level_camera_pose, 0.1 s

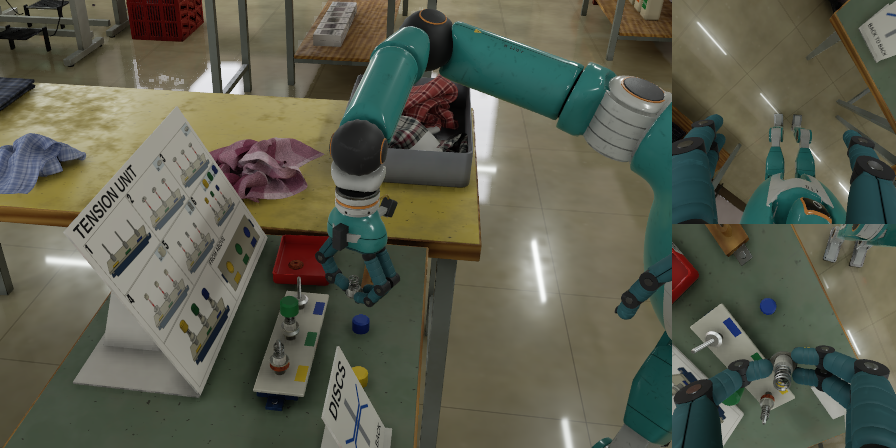R 30 622 822, 0 100 0, 79 0 -62, 18, tips 0 -20 129, 12 15 131, -12 15 131. L 350 450 517, 0 100 0, -63 0 77, 126, tips 0 75 145, 12 -74 147, -12 -74 147. Camera 734, 0 52 85, 100 0 0
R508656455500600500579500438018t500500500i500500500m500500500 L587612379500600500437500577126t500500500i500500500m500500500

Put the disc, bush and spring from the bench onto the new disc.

R501653461500600500579500438003t500506497i500497498m500496498
